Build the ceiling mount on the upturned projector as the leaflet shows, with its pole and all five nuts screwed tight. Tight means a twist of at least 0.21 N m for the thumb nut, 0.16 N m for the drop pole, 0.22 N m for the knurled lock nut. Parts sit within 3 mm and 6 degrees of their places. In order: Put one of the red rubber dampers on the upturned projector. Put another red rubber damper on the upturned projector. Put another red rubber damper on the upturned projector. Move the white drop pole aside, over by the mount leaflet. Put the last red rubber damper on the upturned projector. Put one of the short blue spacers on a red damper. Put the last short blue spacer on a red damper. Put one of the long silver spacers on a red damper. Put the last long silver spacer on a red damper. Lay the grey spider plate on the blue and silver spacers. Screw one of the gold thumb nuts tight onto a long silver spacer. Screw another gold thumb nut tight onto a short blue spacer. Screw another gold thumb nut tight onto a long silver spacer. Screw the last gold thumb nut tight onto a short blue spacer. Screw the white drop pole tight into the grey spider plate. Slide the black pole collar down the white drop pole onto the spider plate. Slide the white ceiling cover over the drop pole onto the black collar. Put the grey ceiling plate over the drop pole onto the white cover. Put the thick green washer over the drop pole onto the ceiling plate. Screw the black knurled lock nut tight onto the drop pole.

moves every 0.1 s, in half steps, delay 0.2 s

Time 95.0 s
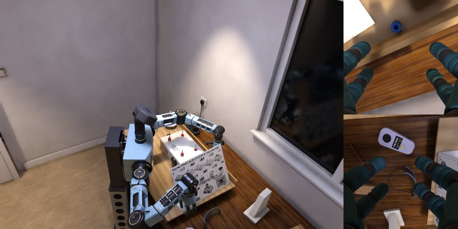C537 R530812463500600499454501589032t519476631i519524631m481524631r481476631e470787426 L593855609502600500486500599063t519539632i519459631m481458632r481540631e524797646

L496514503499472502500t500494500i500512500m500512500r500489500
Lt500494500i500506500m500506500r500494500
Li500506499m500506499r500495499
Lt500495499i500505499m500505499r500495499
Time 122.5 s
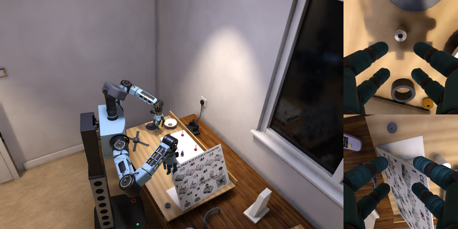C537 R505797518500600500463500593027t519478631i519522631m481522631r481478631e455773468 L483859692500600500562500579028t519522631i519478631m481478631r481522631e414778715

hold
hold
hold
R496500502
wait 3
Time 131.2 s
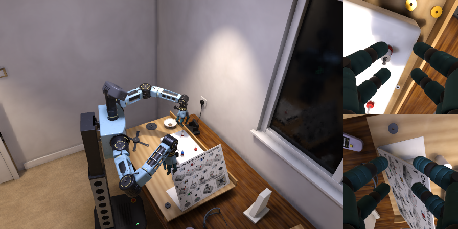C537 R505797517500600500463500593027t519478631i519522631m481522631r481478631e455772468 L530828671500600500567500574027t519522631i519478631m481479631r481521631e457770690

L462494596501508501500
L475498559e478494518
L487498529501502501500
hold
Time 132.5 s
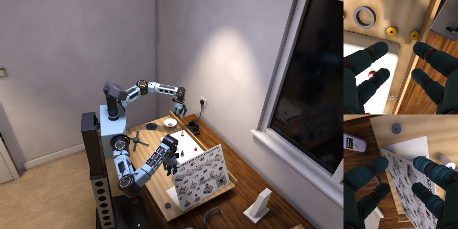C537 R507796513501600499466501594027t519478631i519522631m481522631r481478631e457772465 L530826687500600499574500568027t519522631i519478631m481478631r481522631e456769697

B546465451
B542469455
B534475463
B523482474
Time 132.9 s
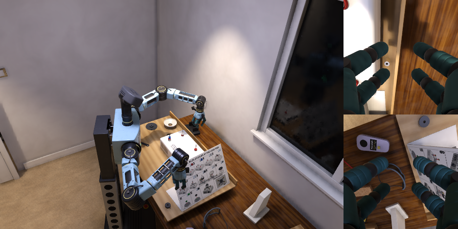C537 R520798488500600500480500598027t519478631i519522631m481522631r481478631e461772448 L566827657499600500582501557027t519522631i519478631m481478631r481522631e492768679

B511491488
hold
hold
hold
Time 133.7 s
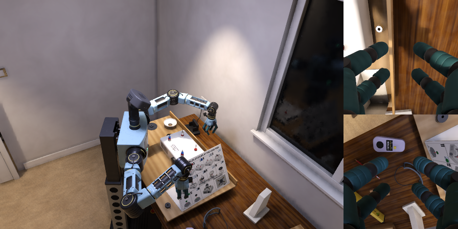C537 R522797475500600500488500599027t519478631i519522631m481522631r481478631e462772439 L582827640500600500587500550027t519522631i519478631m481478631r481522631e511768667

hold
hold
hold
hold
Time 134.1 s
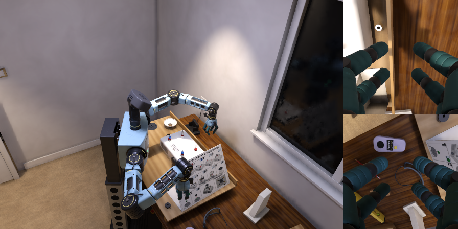C537 R522797474500600500488500599027t519478631i519522631m481522631r481478631e461772439 L582827639500600500587500550027t519522631i519478631m481478631r481522631e511768667

hold
L497522501493500496500t500504500i500496500m500496500r500504500
L496546503486500492500t500516500i500484500m500484500r500516500
L496576503476500485500t500527500i500473500m500473500r500527500
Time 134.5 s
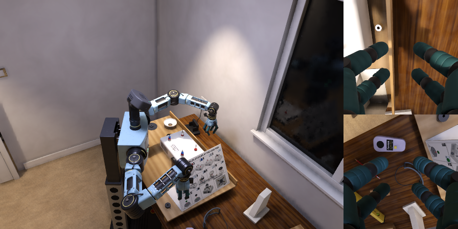C537 R523797474500600500488500599027t519478631i519522631m481522631r481478631e462772439 L582827639500600500587500550027t519522631i519478631m481478631r481522631e511768667

L496594503469500481500t500534500i500465500m500465500r500535500
L496606503464500478500t500526500i500473500m500473500r500527500
L495610504464500478500i500481499m500481499r500519499
L496598503473500483500t500507499m500490499
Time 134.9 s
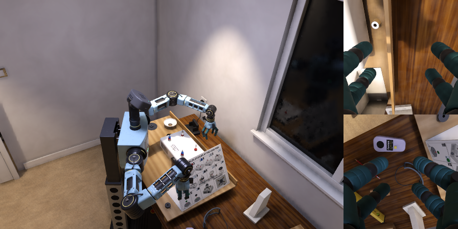C537 R522797474500600500488500599027t519478631i519522631m481522631r481478631e462772439 L582837639506599490587500550078t519548632i519454632m481454632r481546632e508774671

L496580503
L497550501493498496500i500498500r500502500
L497526501t500501500
hold
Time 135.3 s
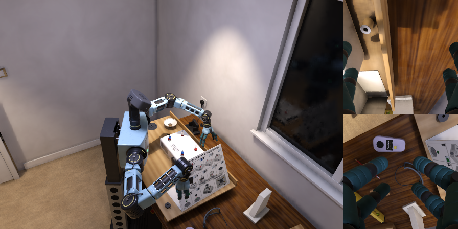C537 R522797475500600500488500599027t519478631i519522631m481522631r481478631e462772439 L583853639515595474587500550112t519564631i519436631m481435631r481564631e503782675

hold
hold
L494514499501500498500
L491528495
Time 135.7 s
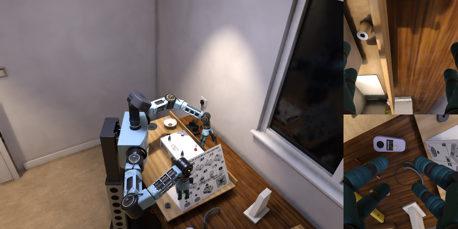C537 R522797474500600500488500599027t519478631i519522631m481522631r481478631e462772439 L582856639515595473586500550112t519565631i519435631m481435631r481565631e503783675

L489540494
L491546495
L494548499
L496548500
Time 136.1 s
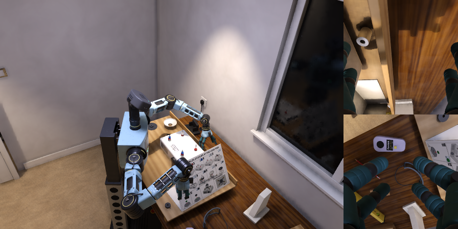C537 R522797474500600500488500599027t519478631i519522631m481522631r481478631e462772439 L582861638516595473586500550112t519565631i519435631m481435631r481565631e503785675

L497542501
L496538498
L497526501
L497518501
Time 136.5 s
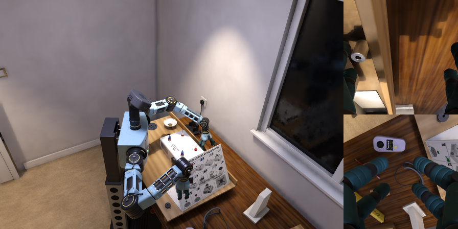C537 R523797475500600500488500599027t519478631i519522631m481522631r481478631e462772439 L581869638516595473586500550112t519565631i519435631m481435631r481565631e504788674

hold
L498504499
L503500499
L506500497
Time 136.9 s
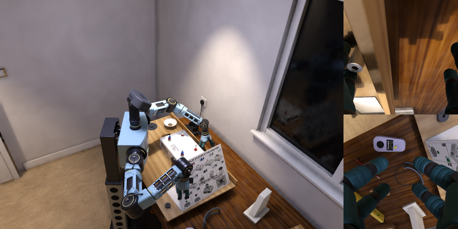C537 R522797474500600500488500599027t519478631i519522631m481522631r481478631e462772439 L581872638516595473586500550112t519565631i519435631m481435631r481565631e504790673

L510498494
L512498495
L512498495
L512498495
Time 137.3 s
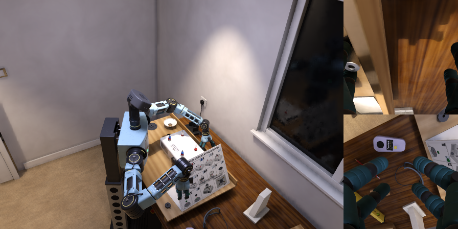C537 R522797474500600500488500599027t519478631i519522631m481522631r481478631e462772439 L582872637516595473586500550112t519565631i519435631m481435631r481565631e505790672

L513498493
L512498495
L513498493
L512498495
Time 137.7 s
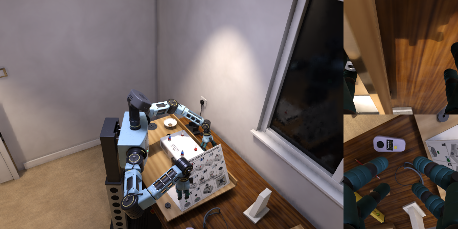C537 R522797474500600500488500599027t519478631i519522631m481522631r481478631e462772439 L585872636516595473586500550112t519565631i519435631m481435631r481565631e507791670

hold
hold
hold
hold
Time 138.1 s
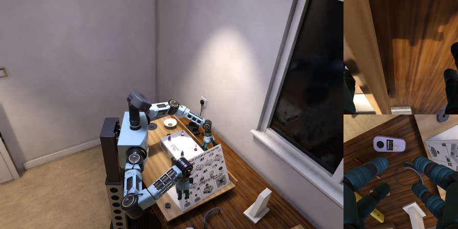C537 R523797474500600500488500599027t519478631i519522631m481522631r481478631e462772439 L587872636516595473586500550112t519565631i519435631m481435631r481565631e508791667

L495482502
L489460503
L489434503
L492416502e493456521
L496408500
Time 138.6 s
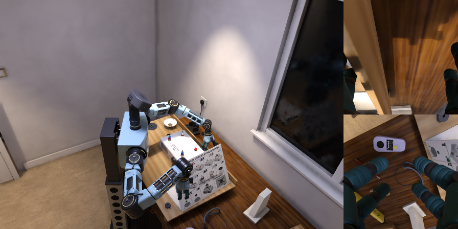C537 R523797474500600500488500599027t519478631i519522631m481522631r481478631e462772439 L586870636516595474586500550112t519565631i519435631m481435631r481565631e508790669

L497412501
L497438501
hold
hold
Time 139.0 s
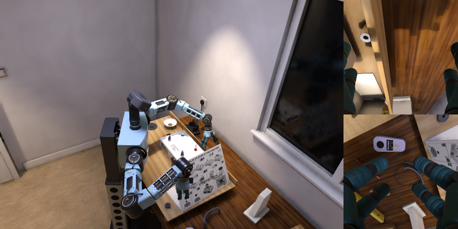C537 R522797474500600500488500599027t519478631i519522631m481522631r481478631e461772439 L586856636516595474586499550112t519565631i519435631m481435631r481565631e506783672

hold
hold
L489498494504468505500t500494500i500506500m500506500r500494500
L483500489509436509500t500488500i500512500m500512500r500488500
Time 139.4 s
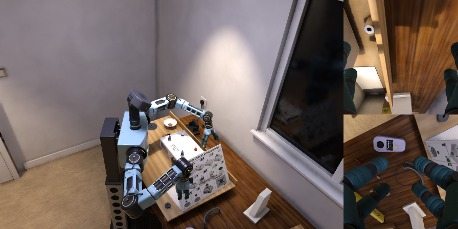C537 R523797474500600500488500599027t519478631i519522631m481522631r481478631e462772439 L586852636516595474586500550112t519565631i519435631m481435631r481565631e505781673

L478500486511412513500t500488500i500511500m500512500r500489500
L478500486512402516500t500489500i500511500m500511500r500489500
L480502487509400516500t500488500i500511500m500511500r500489500
L483504486508398518500t500488500i500511500m500511500r500489500
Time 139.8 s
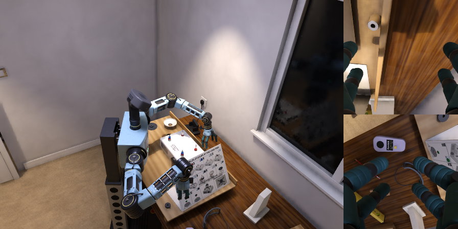C537 R522797475500600500488500599027t519478631i519522631m481522631r481478631e461772439 L584852635518597482570500571093t519554631i519444632m481445631r481556632e505780674

L484508487505398521500t500489500i500511500m500511500r500490500
L485508490502398522500t500488500i500511500m500511500r500489500
L487512491500398521500t500488500i500511500m500511500r500489500
L488516493498402520500t500488500i500511500m500511500r500489500e525506468
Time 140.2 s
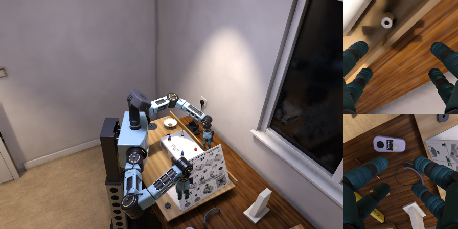C537 R522797474500600500488500599027t519478631i519522631m481522631r481478631e462772439 L581853633514599496521501598067t519540631i519457632m481457631r481544632e508778671

L491524495498416517500t500490500i500512500m500512500r500488500e522506469
L494528499495434513500t500495500i500512500m500512500r500488500
L496522500496458507500t500496499i500506499m500505499r500495499
Lt500488496i500516495m500516495r500484495
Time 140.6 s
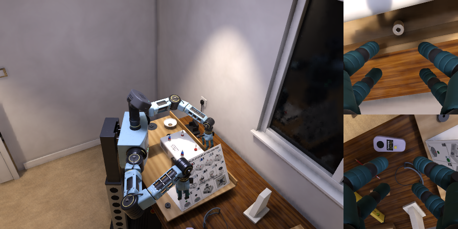C537 R522797474500600500488500599027t519478631i519522631m481522631r481478631e462773439 L579856632503600501466501594040t519526631i519469632m481470632r481531632e512779666

L497504501t500496499i500506498m500506498r500494498
Lt500494499i500512497m500512497r500487497
Lt500506502i500495502m500495502r500504502
hold
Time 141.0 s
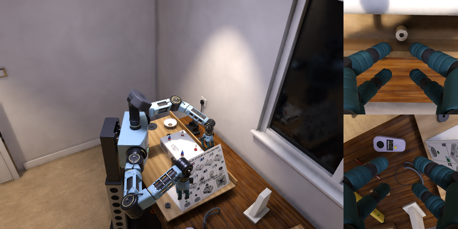C537 R522797474500600500488500599027t519478631i519522631m481522631r481478631e461772439 L579858631500600499450501586017t519516629i519483629m481483629r481518629e513780664

L497506501r500508502
L496518503501500503500i500496501m500496501r500504501
L496530503
L496536503
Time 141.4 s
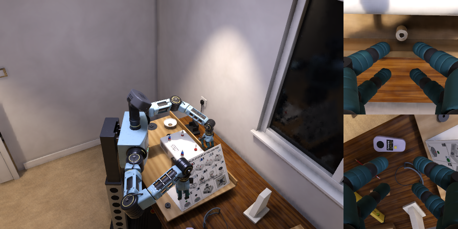C537 R523797474500600500488500599027t519478631i519522631m481522631r481478631e461772439 L579859631500600499450501586026t519522631i519479631m481479631r481521631e513780664

L497532501499502502500
hold
hold
hold
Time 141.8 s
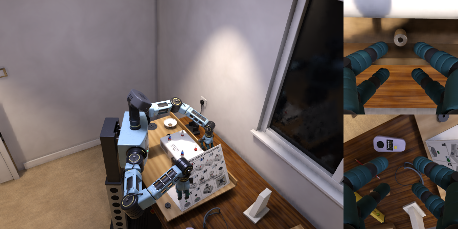C537 R523797474500600500488500599027t519478631i519522631m481522631r481478631e461772439 L579864632499600500450500586028t519522631i519478631m481478631r481522631e514782662

hold
L497512501499498502500
L499526502
L499536502497498501500
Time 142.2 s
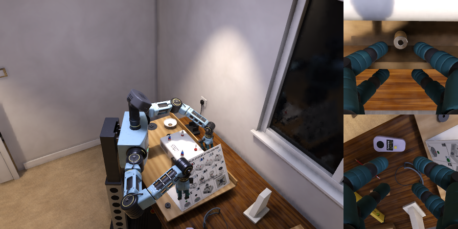C537 R522797474500600500488500599027t519478631i519522631m481522631r481478631e461772439 L579865632498600499450500587028t519522631i519478631m481478631r481522631e514783662

L499538502
L497526501
L496514503500500500500
hold
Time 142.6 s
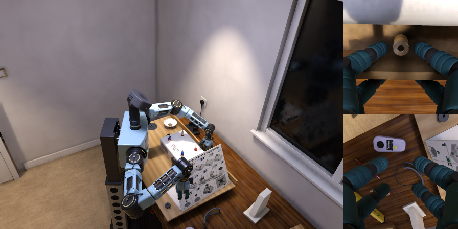C537 R523797474500600500488500599027t519478631i519522631m481522631r481478631e461772439 L579871632497600498449500586028t519522631i519478631m481478631r481522631e514786660

L497500501
hold
hold
Lt500489500i500511500m500511500r500489500
Lt500495499i500509498m500509498r500491498
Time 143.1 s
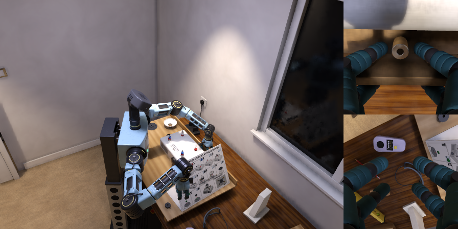C537 R522797474500600500488500599027t519478631i519522631m481522631r481478631e461772439 L579872632497600498449500586028t519522631i519478631m481478631r481522631e515787660

Lt500497500i500504500m500503500r500496500
Lt500500501m500504500r500496500
Lt500490497i500513495m500512496r500487495
Lt500481492i500526487m500525488r500475487
